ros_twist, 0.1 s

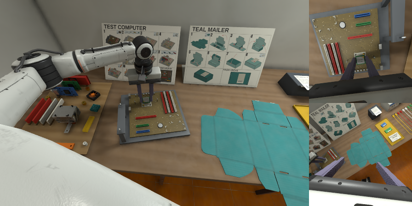R 369 -219 389, 42 3 -91, -34 -92 -19, 128. L 516 239 50, 0 0 -100, -52 85 0, 37. Base. Camera 141 31 530, 59 26 -77, 40 -92 0

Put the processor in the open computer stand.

right_twist: {linear: {x: 0.000, y: 0.000, z: 0.000}, angular: {x: 0.00, y: 0.00, z: 0.00}}
right_gripper: {position: 0.128}
left_twist: {linear: {x: 0.000, y: -0.002, z: -0.053}, angular: {x: 0.00, y: 0.00, z: 0.00}}
left_gripper: {position: 0.033}
cmd_vel: {linear: {x: 0.000, y: 0.000}, angular: {z: 0.00}}
